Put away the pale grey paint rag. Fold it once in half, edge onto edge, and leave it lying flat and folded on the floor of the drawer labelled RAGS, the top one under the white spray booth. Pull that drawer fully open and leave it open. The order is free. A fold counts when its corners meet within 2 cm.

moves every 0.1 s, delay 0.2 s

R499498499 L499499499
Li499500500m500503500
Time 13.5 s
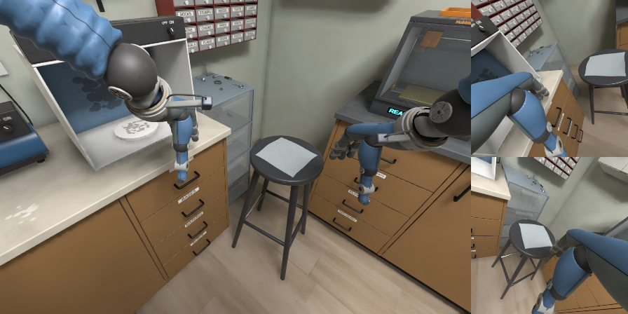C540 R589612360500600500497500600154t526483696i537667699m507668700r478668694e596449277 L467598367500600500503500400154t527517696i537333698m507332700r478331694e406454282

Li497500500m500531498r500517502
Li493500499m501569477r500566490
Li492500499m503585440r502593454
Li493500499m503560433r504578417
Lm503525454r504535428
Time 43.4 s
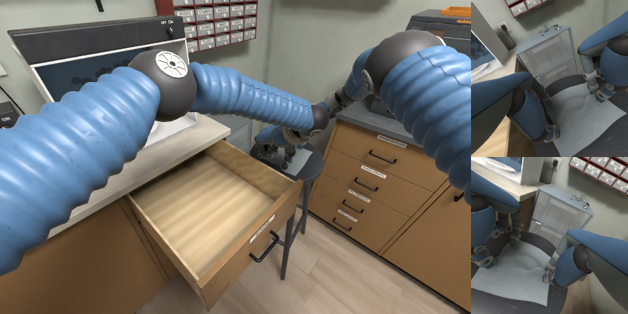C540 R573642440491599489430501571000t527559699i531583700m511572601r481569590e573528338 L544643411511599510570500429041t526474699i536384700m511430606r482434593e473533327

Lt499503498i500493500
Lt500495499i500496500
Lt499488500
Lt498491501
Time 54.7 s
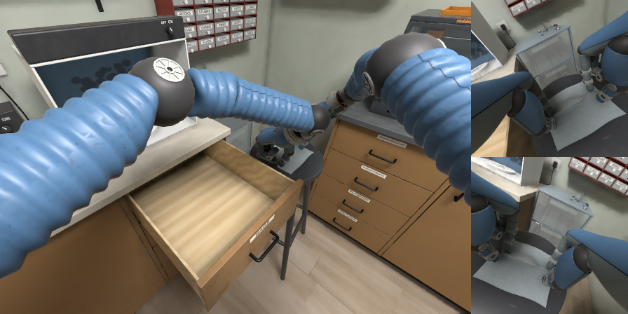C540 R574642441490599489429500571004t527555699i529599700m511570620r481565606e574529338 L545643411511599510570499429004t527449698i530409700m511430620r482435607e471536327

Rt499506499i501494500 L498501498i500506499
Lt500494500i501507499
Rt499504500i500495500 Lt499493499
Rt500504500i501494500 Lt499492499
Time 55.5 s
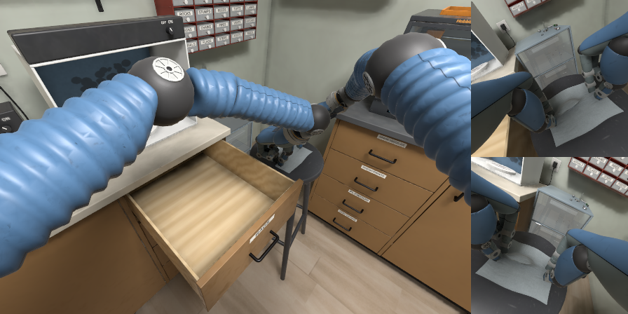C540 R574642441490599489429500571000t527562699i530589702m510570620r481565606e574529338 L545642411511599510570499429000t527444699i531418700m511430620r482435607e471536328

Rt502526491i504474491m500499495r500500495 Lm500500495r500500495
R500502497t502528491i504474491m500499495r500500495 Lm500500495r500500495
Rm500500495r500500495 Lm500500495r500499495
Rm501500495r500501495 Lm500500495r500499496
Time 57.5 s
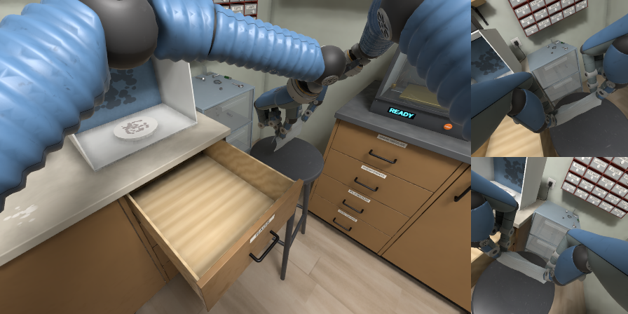C540 R572604437490599490429500571000t528565699i531590702m511572601r481569590e567504331 L541604407511599511570500429000t528443699i534421699m511428601r481431590e462511325

R499498498 Lt499483495i499511496r500500499
Lt500485496i500509497
Lt504484495i502510496
Lt504486496i502509497
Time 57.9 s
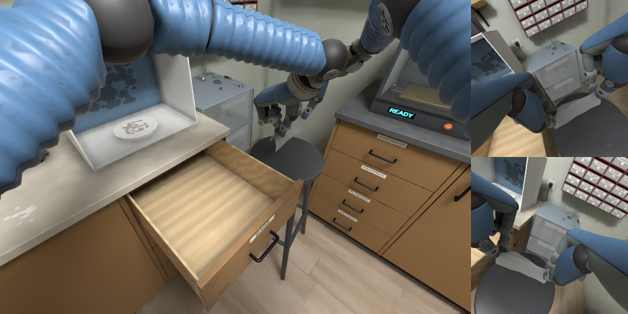C540 R571602437490599489429501571000t528565699i531590702m511572601r481569590e566503330 L541602406511599510570500429000t524443699i531421699m511428601r481431590e461510324

hold
hold
hold
Lr500500501
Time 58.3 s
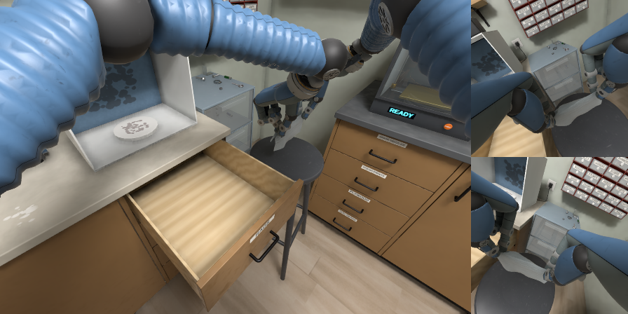C540 R571602437490599489429501571000t528565699i531590702m511572601r481569590e566503330 L541602406511599510570500429000t524443699i532421699m511428601r481431589e461510324

hold
hold
hold
hold
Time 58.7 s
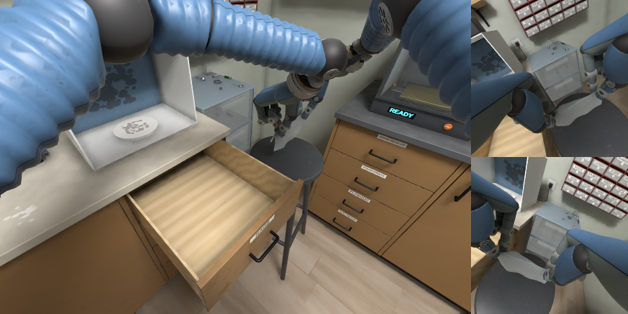C540 R571602437490599489429501571000t528565699i531590702m511572601r481569590e566503330 L541602406511599510570500429000t524443699i532421699m511428601r481431590e461510324

hold
hold
hold
hold
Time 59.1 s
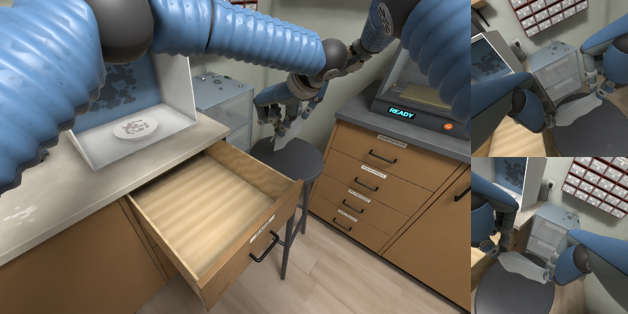C540 R571602437490599489429501571000t528565699i531590702m511572601r481569590e566503330 L541602406511599510570500429000t524443699i532421699m511428601r481431590e461510324

hold
hold
hold
hold
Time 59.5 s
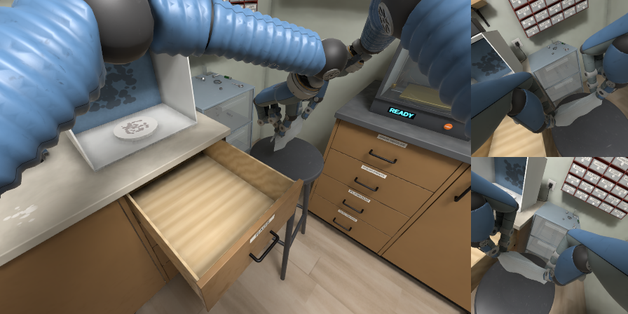C540 R571602437490599489429501571000t528565699i531590702m511572601r481569590e566503330 L541602406511599510570500429000t524443699i532421699m511428601r481431590e461510324

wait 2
R490498492 L490498492
R479498485e490495497 L480499485501500501500
R465498477501500501500e478486491 L466498476
R457496471502499501500 L458498471501499501500t503484496i501510497
R452497467 L452498467501499501500t503482495i501512496
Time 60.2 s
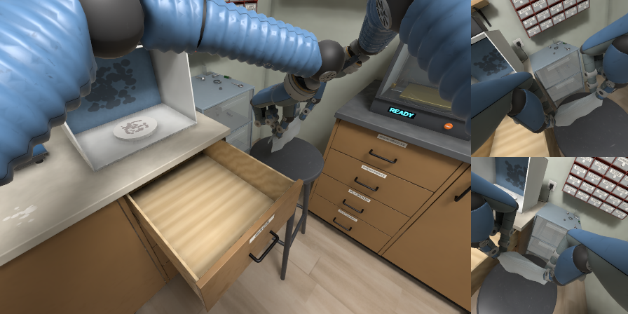C540 R567603434489599489429500571000t528565699i531590702m511572601r481569590e563501329 L537602403510599511570501429000t524443699i532421699m511428601r481431590e458508324

R451498466501499501500e472480482 L451498465500499502500t504480494i502515494
R450499465501499501500e486474480 L450499464500499503500t505479493i503518493
R450498465e503468479 L450499464t505477492i504520492
R449497464500499502500e508469480 L449499464499499503500t505475492i504522491
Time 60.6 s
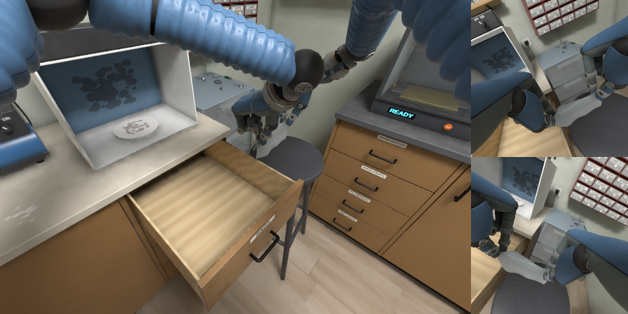C540 R551602423488599492429497571000t528565699i531590702m511572601r481569590e552491321 L521602393510598515570503429000t523441698i531419700m511428601r481431590e443499324

R448496465501499502500e511472481 L449499464499499503500
R447497465501498502500e505478483 L448499464499499503500
R448497465501498502500e508480485 L448499464499498503500
R448498465501499503500e502485486 L448499465500498503500
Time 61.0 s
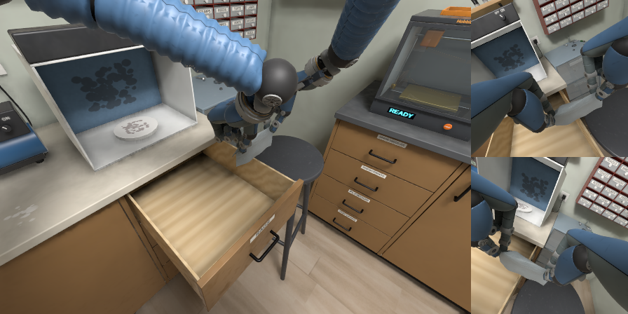C540 R534602411487599494429495570000t528565699i531590702m511572601r481569590e552477312 L504602381508598516571506430000t524440698i532419700m511428601r481431590e428493322

R448499465501499503500e499488488 L449501466
R448505467501499503500e505493494 L449506467500499504500
R448510470501499503500e508498500 L448511470500499504500
R449518475502499504500 L449519474500499504500
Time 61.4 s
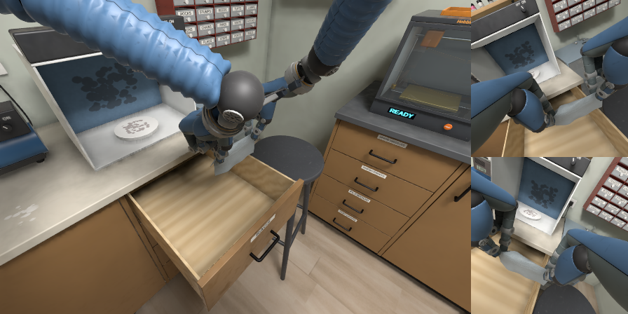C540 R516602400485599495428492569000t528565699i531590702m511572601r481569590e552468304 L486602369506598518571508430000t524440698i532419700m511428601r481431590e414488317

R451525480502499504500 L450526480501498504500
R453533485503499504500 L453534485501498505500e480518506
R456538490503500504500 L456539489502499505500
R459542493503500505500e496534531 L458542493502499505500
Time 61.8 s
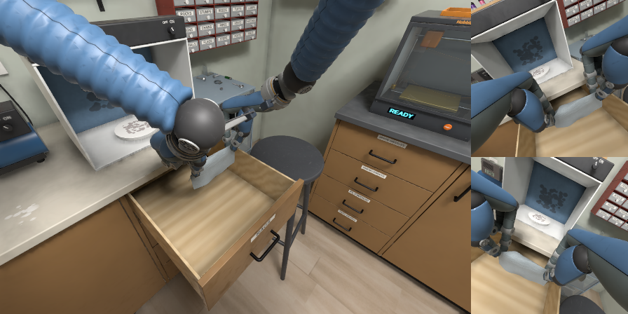C540 R498609392483598498428489568000t528565699i531590702m511572601r481569590e554467303 L468609361503598520571512431000t524440698i532419700m511428601r481431590e402488315

R462543495503500505500e494538532 L461543494502499504500
R468543496503500504500e492539530 L467542495502499504500
R475541497503500503500e494539528 L475541495502499504500
R485537498503500503500e494536524 L484536497
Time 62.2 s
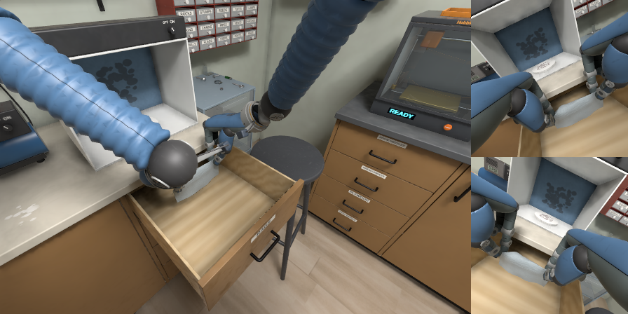C540 R483624389479598500428484568000t528565699i531590702m511572601r481569590e552476311 L454625358499597523571517432000t524440698i532419700m511428601r481431590e397496317

R493532499e501533523 L492532498
R503531497e507530522 L502530496
R510532494e508528520 L510531493
R519533490 L518532490
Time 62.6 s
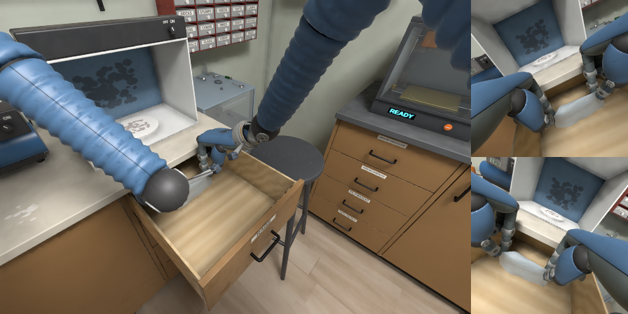C540 R477637389476597502428481567000t528565699i531590702m511572601r481569590e549487318 L448638358496597524571520432000t524440698i532419700m511428601r481431590e397505322

R524532487500500500500 L523531488500500500500t504482495i501517494r500500499
R528528486499501499500 L527528485499500499500t504485496i501514495
R529526485 L530525484t504483495i502516494
R531523484498500498500 L532522483t505480494i503518493e527529513
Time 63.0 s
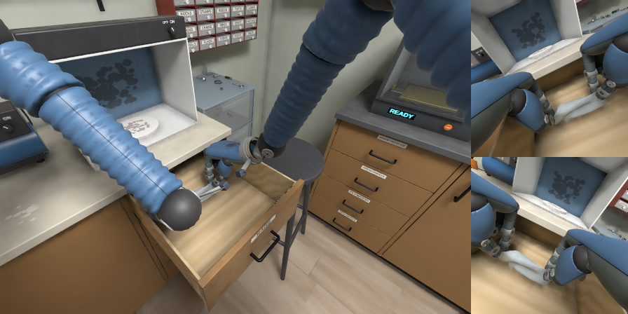C540 R483649385476597503428480567000t528565699i531590702m511572601r481569590e550494323 L453649355496597524571520433000t523440698i531419700m511428601r481431590e406515328

R533520482 L533520482499500499500t506478493i504520492
R534515483 L533516482498501498500t506476492i504523491r500500501
R532512482499500498500 L532512483
R526509485 L527508486
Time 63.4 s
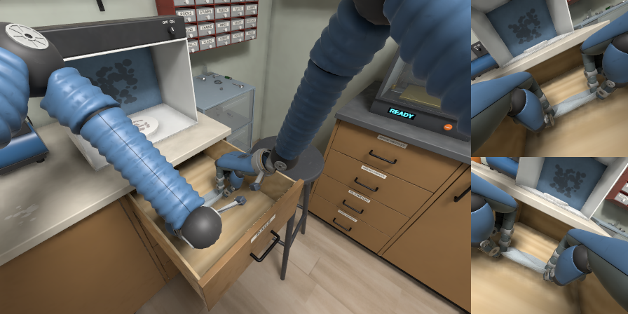C540 R494657380477597501428482568000t528565699i531590702m511572601r481569590e553498326 L464657349496597523571519433000t523440698i532418700m511428601r481431589e417525333

R520506489 L520505488499500499500
R512503493498500499500 L511502493
hold
L501499498
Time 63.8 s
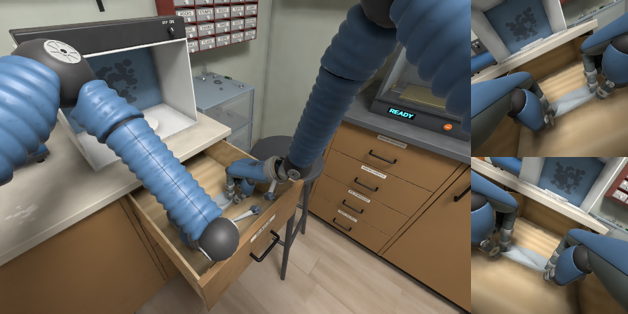C540 R503661375478598501428483568000t528565699i531590702m511572601r481569590e556499327 L473661344498597522571517432000t523440698i531419700m511428601r481431590e426531335

Lt505482494i503516494r500500499
L500499499t505488497i502510497
hold
hold
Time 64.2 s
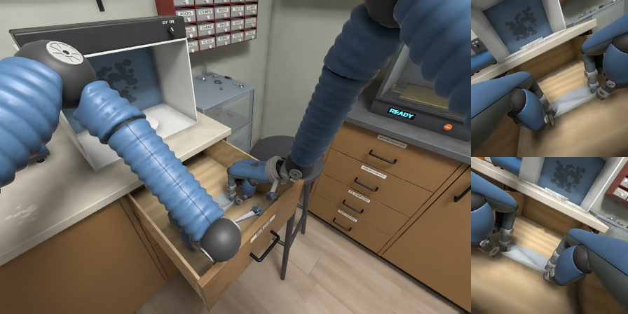C540 R504661375479598500428485568000t528565699i531590702m511572601r481569590e558499328 L474661344498598522571517432000t523440698i531419700m511428601r481431590e427532335

L501499499
R500498500 Li501511496
L501499499
hold
R500499499 Lr500500501
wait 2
R501498498501500500500t501520492i503475491m500500501r500500501 Lt504490497i501508497m500500501r500501501
Rt500503497i500492496m500499508r500498507 L501498499499500499500t503501499i499494500m500501508r500503507
